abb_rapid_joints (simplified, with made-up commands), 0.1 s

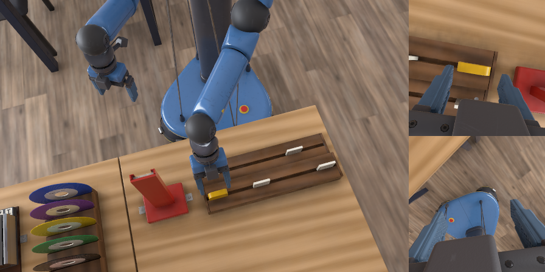R joints 5 -7 122 0 -110 7, 395 -241 203, 8 -1 -100, -21 -98 -1, 94. L joints -22 27 57 -17 -65 44, 644 58 111, 40 13 -91, 31 -95 0, 67. Torso joints 786. Base. Camera 910 124 1107, -39 -10 -92, -7 99 -8
T_ROB_R: MoveAbsJ [4.5,-6.9,121.8,0.0,-110.1,7.4], v10, fine, tool0;
T_ROB_R: g_MoveTo 94.0;
T_ROB_L: MoveAbsJ [-21.5,27.1,57.0,-17.3,-65.5,44.2], v10, fine, tool0;
T_ROB_L: g_MoveTo 66.8;
Set_torso [785.8];
Set_base [0.0,0.0,0.0];

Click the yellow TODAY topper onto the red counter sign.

T_ROB_L: MoveAbsJ [-21.5,27.2,56.6,-17.3,-65.2,44.2], v20, fine, tool0;
